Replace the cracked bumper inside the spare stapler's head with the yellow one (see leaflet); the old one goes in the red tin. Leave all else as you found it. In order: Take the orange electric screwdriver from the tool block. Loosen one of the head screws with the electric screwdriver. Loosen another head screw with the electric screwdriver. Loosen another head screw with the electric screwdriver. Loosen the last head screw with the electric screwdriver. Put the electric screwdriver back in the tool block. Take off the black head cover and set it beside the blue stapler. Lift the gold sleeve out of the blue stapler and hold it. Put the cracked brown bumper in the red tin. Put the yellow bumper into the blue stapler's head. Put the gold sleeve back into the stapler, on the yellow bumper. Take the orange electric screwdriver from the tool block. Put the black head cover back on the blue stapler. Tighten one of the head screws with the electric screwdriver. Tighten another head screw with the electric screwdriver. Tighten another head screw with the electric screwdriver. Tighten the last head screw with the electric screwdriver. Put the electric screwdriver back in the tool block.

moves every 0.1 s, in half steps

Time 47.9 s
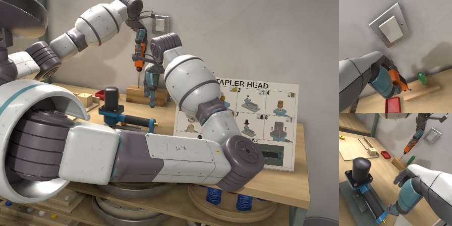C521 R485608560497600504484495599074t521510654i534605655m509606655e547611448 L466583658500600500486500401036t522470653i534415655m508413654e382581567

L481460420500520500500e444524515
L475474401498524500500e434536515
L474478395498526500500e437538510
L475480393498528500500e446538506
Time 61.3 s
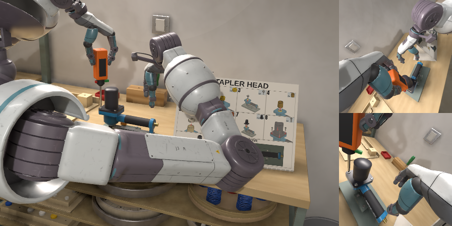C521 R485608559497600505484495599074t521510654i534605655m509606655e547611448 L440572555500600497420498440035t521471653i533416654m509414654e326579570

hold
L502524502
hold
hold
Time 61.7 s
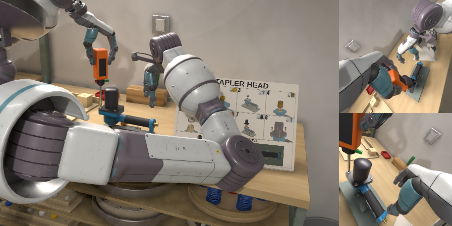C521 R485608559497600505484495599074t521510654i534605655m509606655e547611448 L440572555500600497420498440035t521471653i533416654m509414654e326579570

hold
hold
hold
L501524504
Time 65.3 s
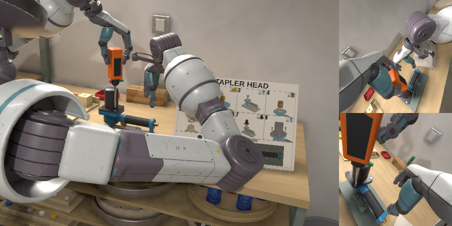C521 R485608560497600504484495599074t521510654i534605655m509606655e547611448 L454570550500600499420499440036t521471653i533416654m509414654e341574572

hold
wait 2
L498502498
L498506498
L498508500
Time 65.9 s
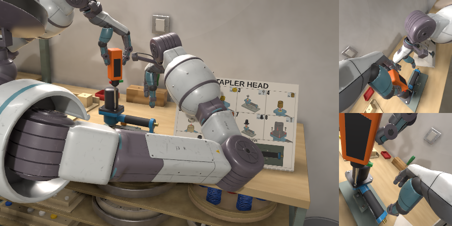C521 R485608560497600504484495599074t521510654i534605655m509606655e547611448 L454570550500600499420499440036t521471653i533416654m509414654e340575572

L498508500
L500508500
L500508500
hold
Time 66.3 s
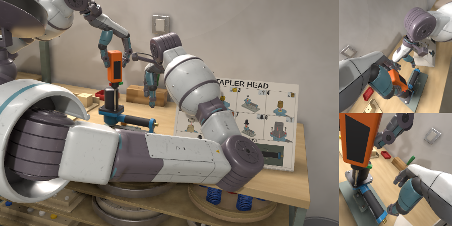C521 R485608560497600504484495599074t521510654i534605655m509606655e547611448 L454572550500600499420499440036t521471653i533416654m509414654e340576572

hold
hold
L500508500
L500512500
L500518500
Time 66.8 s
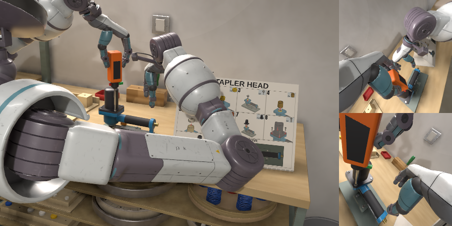C521 R485608559497600505484495599074t521510654i534605655m509606655e547611448 L454572550500600499420500440035t521471653i533416654m509414654e339576572

L502522500
L502524502
hold
L501522504
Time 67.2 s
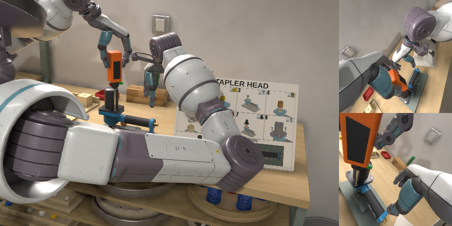C521 R485608559497600505484495599074t521510654i534605655m509606655e547611448 L454572549501600499420500440035t521471653i533416654m509414654e340577572

hold
hold
hold
hold
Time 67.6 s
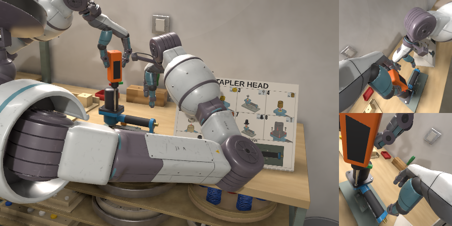C521 R485608559497600505484495599074t521510654i534605655m509606655e547611448 L454572550501600499420500440035t521471653i533416654m509414654e339576572

hold
hold
hold
L502522502
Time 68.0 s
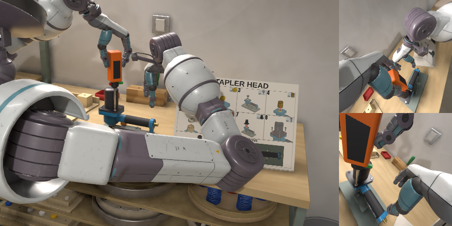C521 R485608559497600505484495599074t521510654i534605655m509606655e547611448 L454572549501600499420500440035t521471653i533416654m509414654e339576572

hold
hold
hold
hold
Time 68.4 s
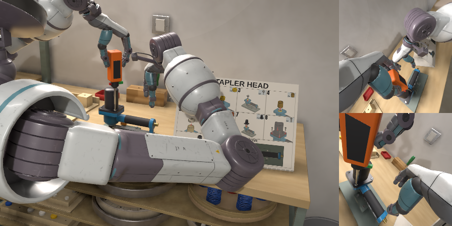C521 R485608559497600505484495599074t521510654i534605655m509606655e547611448 L454572549501600499420500440035t521471653i533416654m509414654e340576572

hold
L501524504
hold
hold
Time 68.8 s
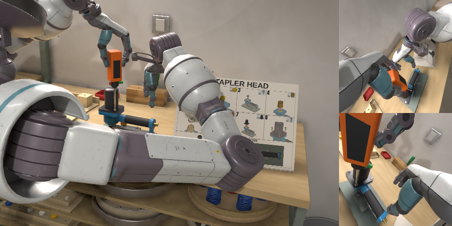C521 R485608559497600505484495599074t521510654i534605655m509606655e547611448 L454572549501600499420500440035t521471653i533416654m509414654e340576572

hold
hold
hold
hold
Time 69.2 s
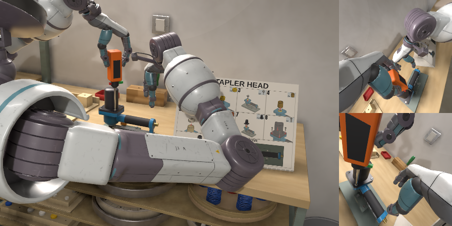C521 R485608559497600505484495599074t521510654i534605655m509606655e547611448 L454572549501600499420500440035t521471653i533416654m509414654e340576572

hold
hold
hold
hold
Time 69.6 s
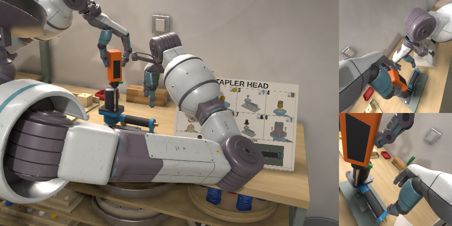C521 R485608559497600505484495599074t521510654i534605655m509606655e547611448 L454572549501600499420500440035t521471653i533416654m509414654e340576572

hold
hold
hold
hold
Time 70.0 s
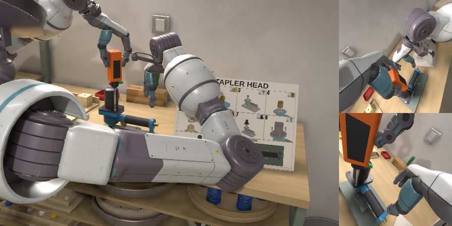C521 R485608559497600505484495599074t521510654i534605655m509606655e547611448 L454572549501600499420500440035t521471653i533416654m509414654e340576572

hold
hold
L502512502
L502500502
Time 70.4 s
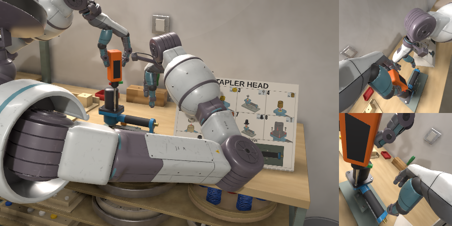C521 R485608559497600505484495599074t521510654i534605655m509606655e547611448 L454572549500600499420499440035t521471653i533416654m509414654e340576572

L503488504
L501478504
L508480511
L519490525
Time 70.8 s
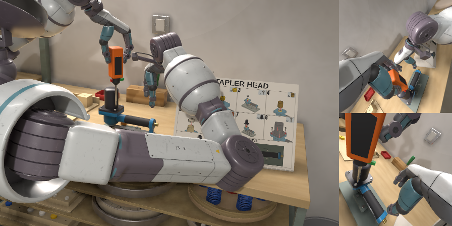C521 R485608559497600505484495599074t521510654i534605655m509606655e547610448 L455569551500600498420499440036t521471653i533416654m509414654e341574572

L522498543
L521502555502500502500
L509504549
L501502536e488502500
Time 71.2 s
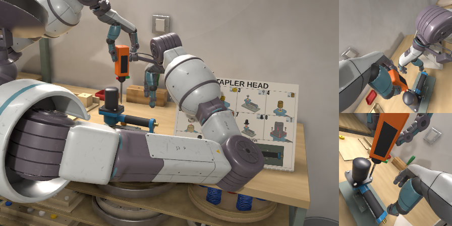C521 R485608560497600504484495599074t521510654i534605655m509606655e547611448 L458570562499600499420498440036t521471653i533416654m509414654e343575572

L498500519e490500500
Le492496500
L500498500
hold
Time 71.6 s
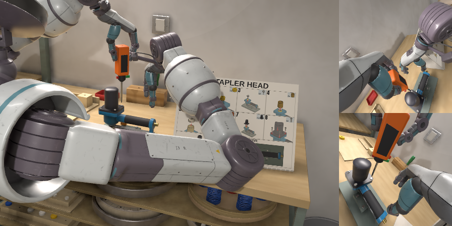C521 R485608560497600504484495599074t521510654i534605655m509606655e547610448 L458569563499600500420499440036t521471653i533416654m509414654e342575572

hold
hold
hold
L502502498
L504506497
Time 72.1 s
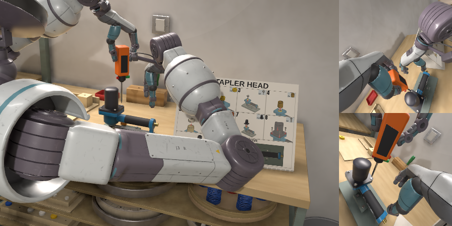C521 R485608560497600504484495599074t521510654i534605655m509606655e547610448 L458570563499600500420499440036t521471653i533416654m509414654e342575572

L502508498
L500508500
L500508500
L500508500
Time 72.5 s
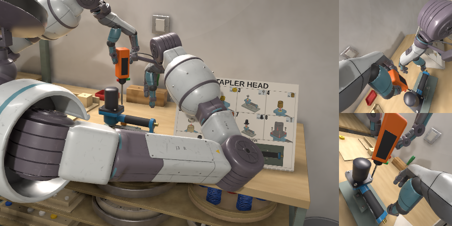C521 R485608560497600504484495599074t521510654i534605655m509606655e547610448 L459572563499600500420499440036t521471653i533416654m509414654e341576572

hold
L500502498
hold
hold
L500506500
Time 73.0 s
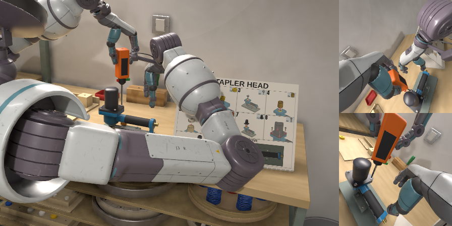C521 R485608560497600504484495599074t521510654i534605655m509606655e547611448 L459572563499600500420499440036t521471653i533416654m509414654e341576572

L500512500
L500518500
L500522502
hold
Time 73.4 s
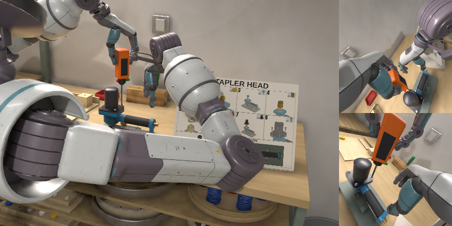C521 R485608559497600505484495599074t521510654i534605655m509606655e547610448 L458573563500600500420500440035t521471653i533416654m509414654e341577572

hold
hold
hold
hold
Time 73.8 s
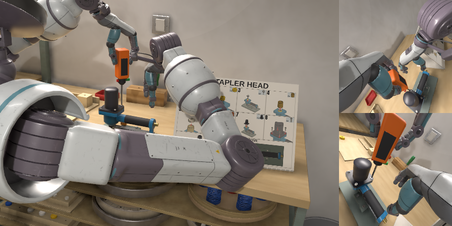C521 R485608559497600505484495599074t521510654i534605655m509606655e547611448 L458573563500600500420500440035t521471653i533416654m509414654e341577572

hold
hold
hold
hold
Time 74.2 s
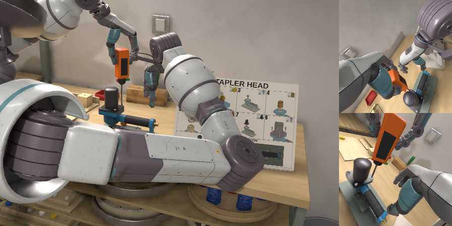C521 R485608559497600505484495599074t521510654i534605655m509606655e547611448 L458572563500600500420500440035t521471653i533416654m509414654e341577572

hold
hold
L502520502
hold
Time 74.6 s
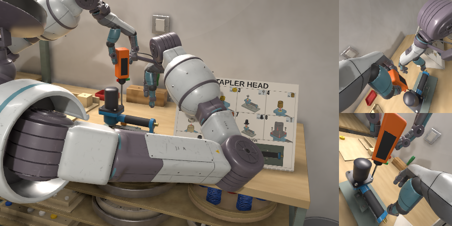C521 R485608559497600505484495599074t521510654i534605655m509606655e547611448 L458572563500600500420500440035t521471653i533416654m509414654e341577572

hold
hold
hold
hold
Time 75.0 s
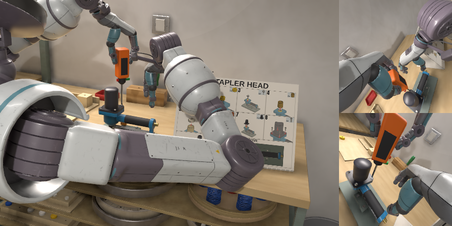C521 R485608559497600505484495599074t521510654i534605655m509606655e547611448 L458572563500600500420500440035t521471653i533416654m509414654e341577572

L501522504
hold
hold
hold
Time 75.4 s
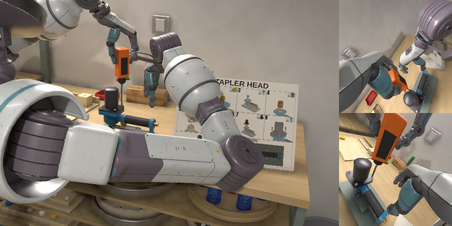C521 R485608559497600505484495599074t521510654i534605655m509606655e547611448 L458572563500600500420500440035t521471653i533416654m509414654e341577572

hold
hold
hold
L503524504
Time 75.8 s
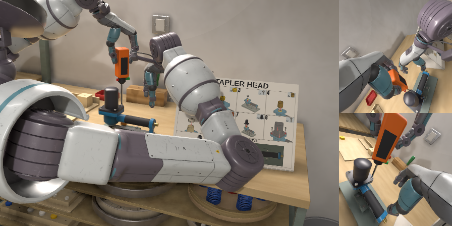C521 R485608559497600505484495599074t521510654i534605655m509606655e547611448 L458572563500600500420500440035t521471653i533416654m509414654e341576572

hold
hold
hold
hold
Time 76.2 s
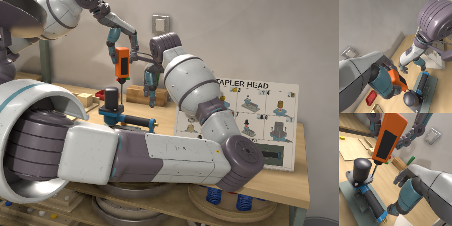C521 R485608559497600505484495599074t521510654i534605655m509606655e547611448 L458572563500600500420500440035t521471653i533416654m509414654e341576572

hold
hold
hold
hold
